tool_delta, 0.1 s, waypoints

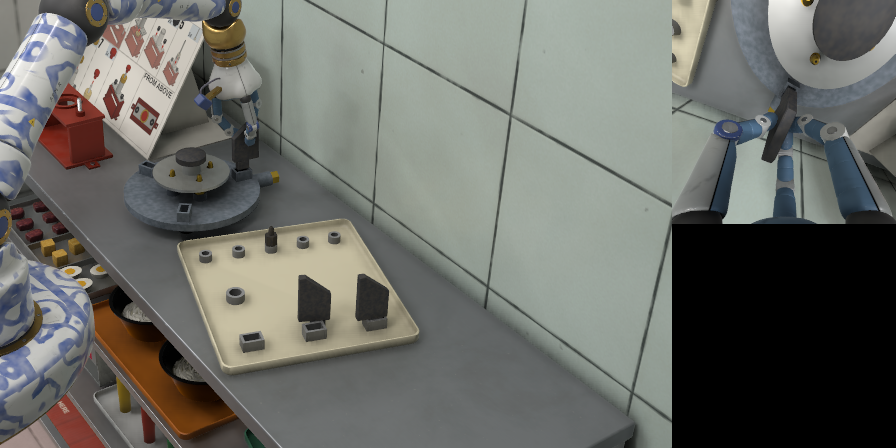R -126 920 1775, 16 98 7, -47 2 88, 7, tips 0 -16 147, 7 6 144, -6 6 144. Base. Camera 1040, 2 53 85, 100 -4 0

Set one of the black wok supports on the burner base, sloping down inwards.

R503500509498499501501t500527483i495482492m504482492 B500500500
